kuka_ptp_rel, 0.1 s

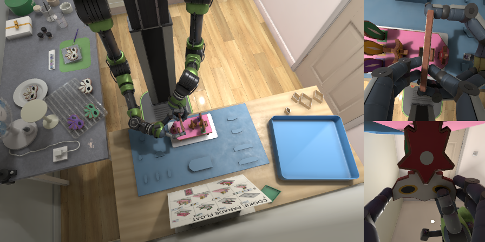R joints -6 -3 87 -74 48 -18, 497 37 161, -3 100 8, -99 -2 -12, 96, tips 0 -58 145, 12 52 147, -12 57 146. L joints -21 -3 128 28 -91 113, 468 43 166, 37 3 -93, 2 -100 -2, 6, tips 0 12 145, 12 -11 147, -12 -11 146. Torso joints 703. Base. Camera 904 -37 1172, -38 8 -92, 23 97 -1

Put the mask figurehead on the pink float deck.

R: PTP_REL {A1 0.30, A2 -0.02, A3 -0.02, A4 -0.08, A5 0.29, A6 0.07}
R: GRIP(101.8)
R: SET_thumb({thumb_x 0.0, thumb_y -1.8, thumb_z -0.1})
R: SET_index({index_x 0.0, index_y 1.7, index_z 0.0})
R: SET_middle({middle_x 0.0, middle_y 1.9, middle_z -0.1})
L: GRIP(0.0)
